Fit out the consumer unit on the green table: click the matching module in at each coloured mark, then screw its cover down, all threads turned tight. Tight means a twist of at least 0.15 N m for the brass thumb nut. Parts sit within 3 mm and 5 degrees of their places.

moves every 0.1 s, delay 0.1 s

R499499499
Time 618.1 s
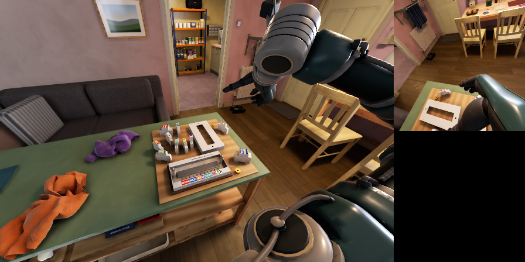C539 R535544352456565561589528534096t515488623i521606624m504606625r487607622l472604602e604535288

Rm500498500
Ri498500500m500481499r500489501l500498501
Ri496500500m500456485r500458494l502476507
Ri495500500m502445462r502437467l506446496
Rm502459456r503450448l507439468
Ri498500500m502483469l505462455
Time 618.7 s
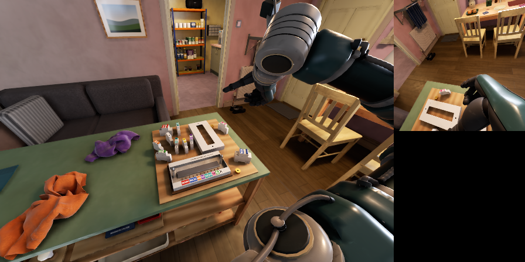C539 R535543352456565561589529534076t515488623i517605624m505552599r488550602l476562605e604535288

Rl501489465
Rm500499494l500500486
Rm500500496r500500495l501500495
R498498499l501501496
R498492499r500501497l500501497e501494499
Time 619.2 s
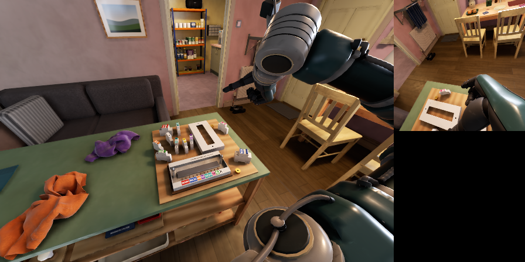C539 R535543352456565561589529534072t515488623i515605624m506544575r490540568l479538562e604535288

R499485499e501486499
R499477499e501479498
R498472498e500478500
R498474499e500479500
R499477499e501480500
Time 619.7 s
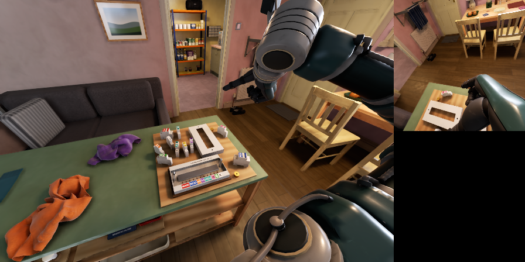C539 R535542352456565561589529534072t515488623i515605624m506544575r490540566l479539560e604536288

R499477499e501480499
R499478499e501481499
R499480499e501481499
R499479499e501480499
R498477499e501478499
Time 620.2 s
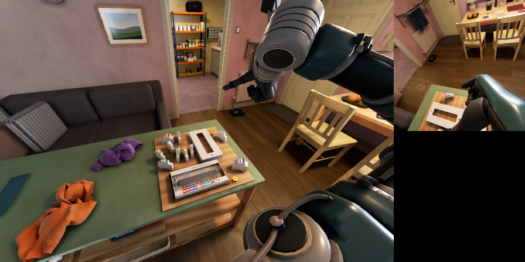C539 R535542352456565561589528534072t515488623i515606624m506544575r490540566l479539560e604536289

R498476499e501478499
R499478499e501479498
R499482499e502481497
R499489499e502488498
hold
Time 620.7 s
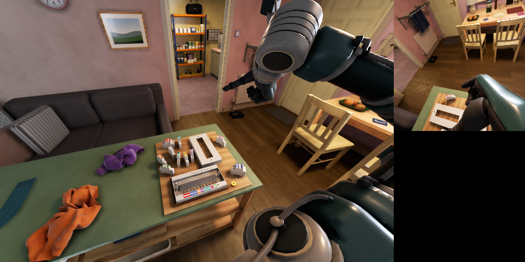C539 R535543352456565561590529534072t515488623i515606624m506544575r490540566l479539560e604536288

hold
hold
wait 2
B500499501
B499495502
B497490505
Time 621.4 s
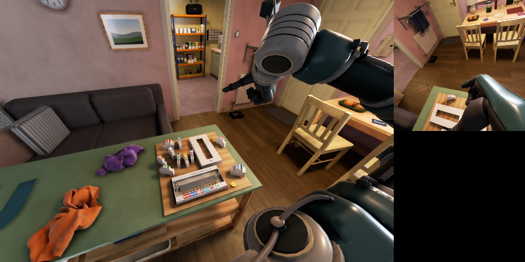C539 R535543352456565561589528534072t515488623i515606624m506544575r490540566l479539560e604535288

B496484508
B495479511
B494474513
B492469516
B491465518
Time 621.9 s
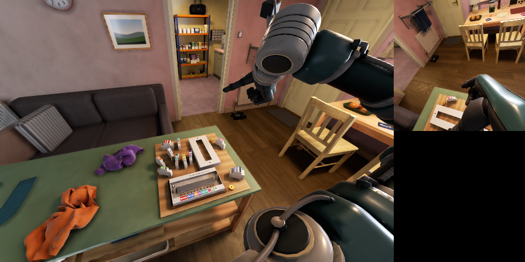C539 R535543353456565561589529534072t515488623i515606624m506544575r490540566l479539560e605536288

B491461520
B490458521
B489455523
B489452525
B489450526
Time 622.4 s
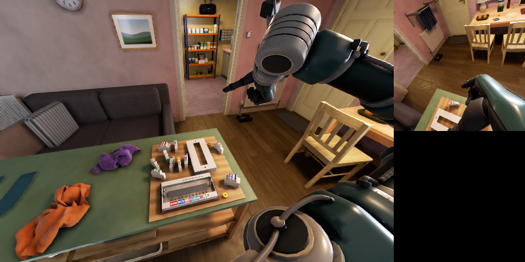C539 R535543353456565561589529534072t515488623i515606624m506544575r490540566l479539560e604535288

B489449526
B488448526
B488448527
B488448527
B488450526
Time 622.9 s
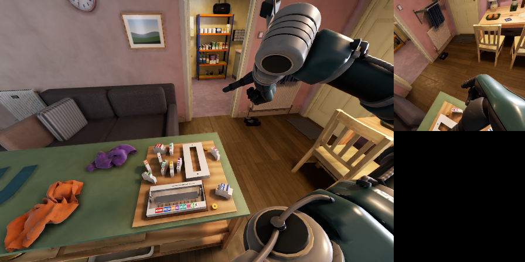C539 R535543353456565561589529534072t515488623i515606624m506544575r490540566l479539560e604535288

B488451525
B489454524
B490456523
B490459521
B491462519
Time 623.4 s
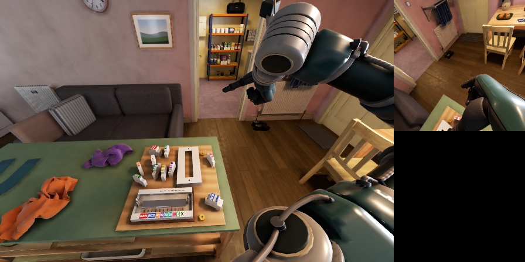C539 R535543352456565561589529534072t515488623i515606624m506544575r490540566l479539560e604535288

B492467517
B493472515
B494477512
R497499498 B495481510
B497486507
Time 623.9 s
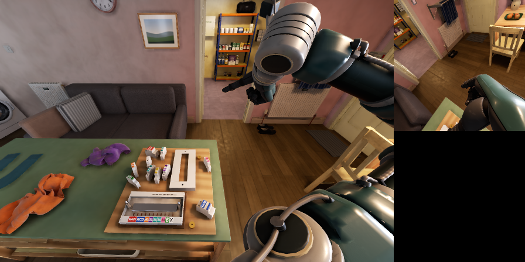C539 R535543352456565561589529534072t515488623i515606624m506544575r490540566l479539560e603535288

B498492504
hold
hold
hold
R499500500
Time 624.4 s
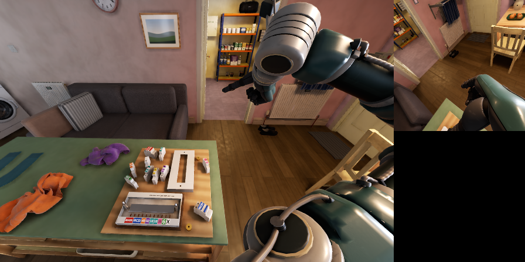C539 R535543352456565561589528534072t515488623i515606624m506544575r490540566l479539560e604535288

R499501503499498500500
R496503506497496500500
R492506509496493501500e499511509
R488509513494490501500e498514513
R486511517493487500500e497516516
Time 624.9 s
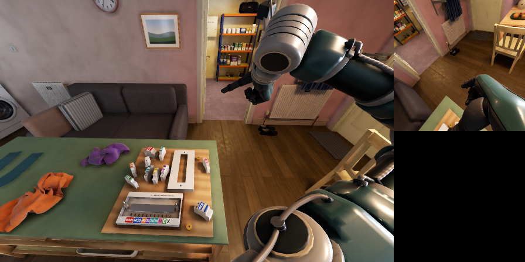C539 R534545355452567557587530538072t515488623i515606624m506544575r490540566l479539560e604537290

R483514521493484500500e495519519
R479517524493481500500e493520521
R476520526492478501500e490521523
R472523528493476501500e487522525
R468525529494474501500e484524527
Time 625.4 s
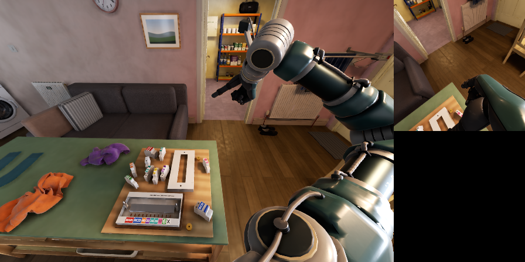C539 R524553365438573530572537558072t515488623i515606624m506544575r490540566l479539560e600547301

R464529530496472500500
R460532530497470500500
R455536529499469500500
R451538527501469499500e469521530
R447541525504468499500e466516527
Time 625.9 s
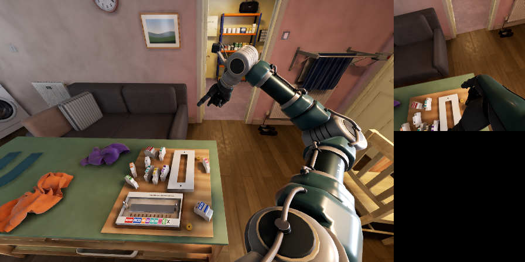C539 R505568379432573490535544583072t515488623i515606624m506544575r490540566l479539560e587562318

R445541522507468499500e461515527
R443545518508468498500e458518525
R441545515510468497500e453516524
R441544512512468497500e450514522
R441543508514469496500e450511518
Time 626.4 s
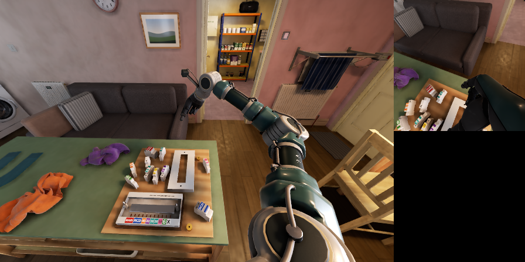C539 R478590389449577463485535593072t515488623i515606624m506544575r490540566l479539560e567570331

R443540505516471495500e450508515
R446537503517472495500e450506512
R450534502518473494500e452505508
R453530502518474494500e453501505
R457526501519476494500e456501503
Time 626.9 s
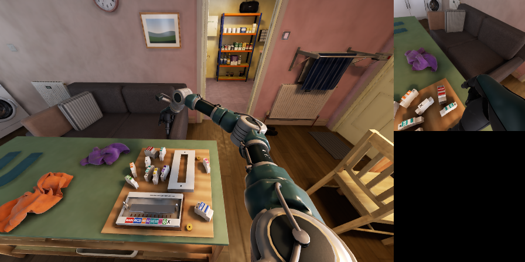C539 R451611393476590464441515579072t515488623i515606624m506544575r490540566l479539560e542574338

R462522501518478494500e459499501
R467518501517480494500e462498499
R471513501516482494500e465497498
R475509500515485495500e470498498
R479506500513487495500e475498496
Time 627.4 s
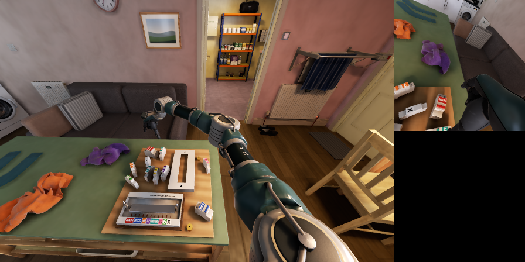C539 R432623395495599488415503553072t515488623i515606624m506544575r490540566l479539560e522573339

R484503501511490496500e478499497
R488502500508492497500e483499497
R493502499505495499500
R497500498
hold
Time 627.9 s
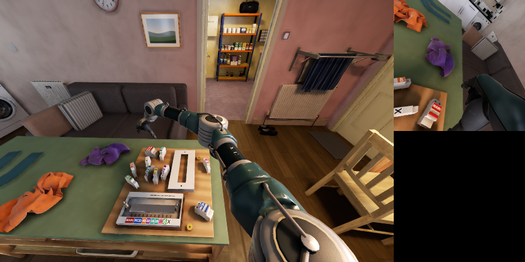C539 R425625397502600504408500538072t515488623i515606624m506544575r490540566l479539560e513572338

hold
R500499498
hold
R499503498t500505501i500495501
R499508497t500511502i500490502
R499513497t500511501i500488501
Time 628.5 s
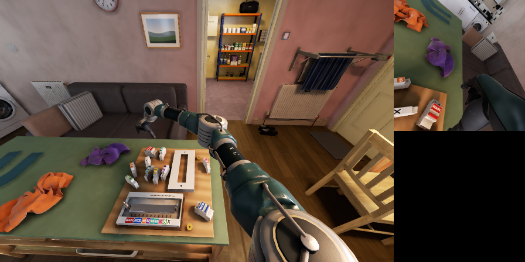C539 R424626397501600504408500538067t515491624i515602625m506544575r490540566l479539560e513572338

R500515497500499499500t500513500i500487500
R500515497t500510500i500489500
R500514497t500505500i500495500
R499515496t500505500i500497500
R499515497t500508500i500492500m500500499r500500499
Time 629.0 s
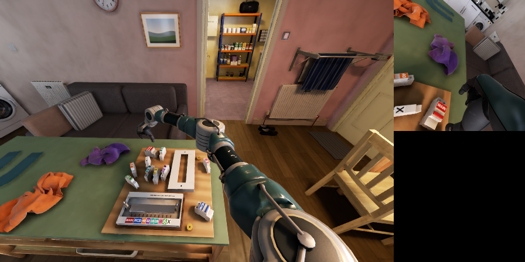C539 R424634396502600504407501537044t515506625i516586625m506544575r490540566l479539560e511576337

R500515497t500501500i500498500
R500514497t500504500i500495500
R500514498500500501500t500498500i500503500
R500514498t500499500m500500501
R500515497
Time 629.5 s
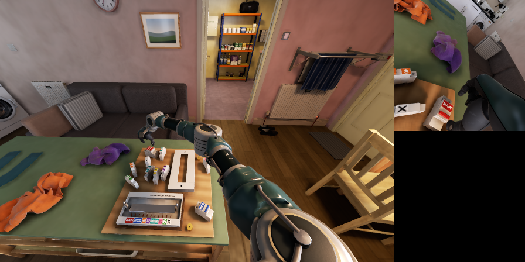C539 R424642396501600504407500537037t515511625i516582626m506544574r490540566l479539559e509580336

R500514497
R501511498
R501506498
hold
hold
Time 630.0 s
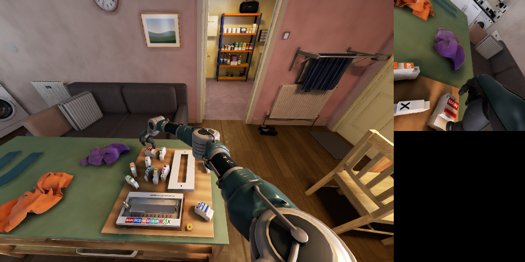C539 R424648396501600504407500537039t515510625i515584626m506544575r490540566l479539559e508583334

hold
hold
hold
R500497496
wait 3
R502507498499500500500i500499500
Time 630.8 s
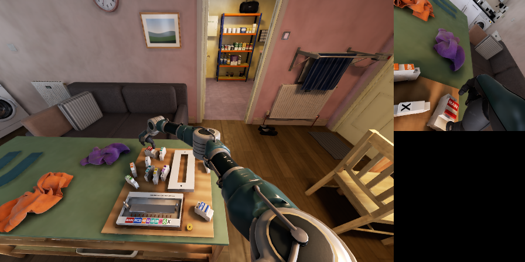C539 R424647395501600504407500537039t515510625i515584626m506544575r490540566l479539559e508583334

R502514499t500504500i500495500
R502518499
R500514498i500495500
R501509497t500503500i500495500
R500503497t500503500i500495500
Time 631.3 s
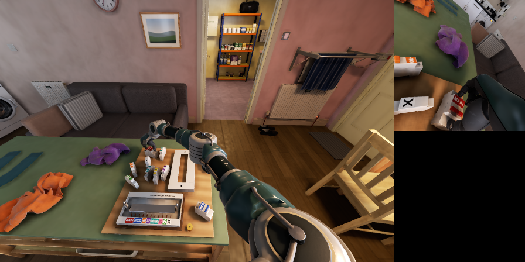C539 R424654396501600503407500537033t515513625i516578626m506544575r490540566l479539559e505586332

R501500498t500504500i500495500
Rt500504500i500495500
Rt500504500i500495500
Rt500505500i499500500
R501497498t500505499i500495499m500500499
R501487498t501514497i501486497m500500497r500500498l500501498
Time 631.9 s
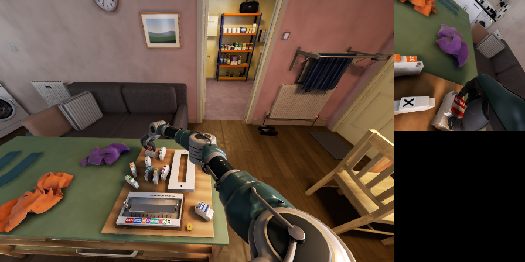C539 R424655396501600503407500537026t515518625i515573626m506544575r490540566l479539559e505587332

R500474498t501521495i503477494r500500497l501500497e506485507
R500459498t501522494i503477493m500500497l501501497
R500450495500501500500t501524494i503476493m500500497r500500497l501501498
R500450483500506500500m500500497r500500497l501500498
R500457469500512500500m500500497l500500498
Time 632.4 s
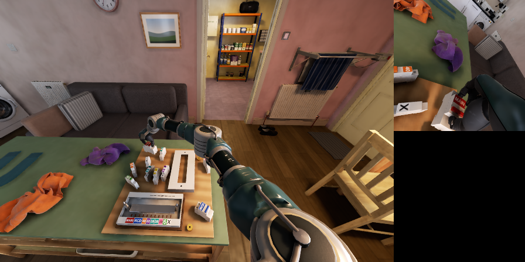C539 R424641395501600503407500538023t515520624i516571625m506544571r490540562l479540556e510580336

R502472454500518500500m500500497r500500497l500500498e530488508
R501484446500522500500e524497503
R501495441499524500500t503524494m500500497r500501497l500501498e513502501
R500498440499524500500e503502500
R501500439499525500500m500500497l500501498e495504499
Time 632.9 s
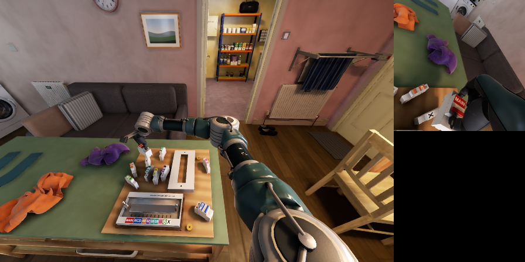C539 R425629374503600503423501564023t515520624i515571625m506544566r491541558l479540553e524574339

R501499438499525500500m500501498r499501499e487505498
R501500438499525500500e478508496
R501500438499525500500e472506495
R501500438499525499500r500501499e465504493
R501500438500525499500e460506490
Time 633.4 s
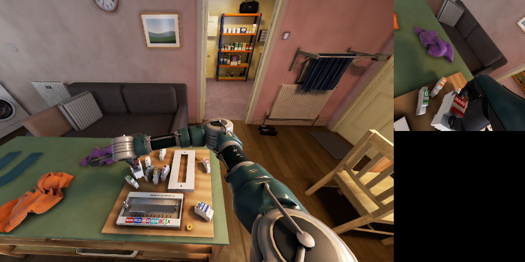C539 R427629344503600501458501591023t515520624i515571625m506545563r490542557l478541551e518576338

R502504439500525499500e460512487
R502510442499524499500e458507485
R502519453499519499500e464500487
R501526467499513499500e473496490
R501529482499507499500e484496494
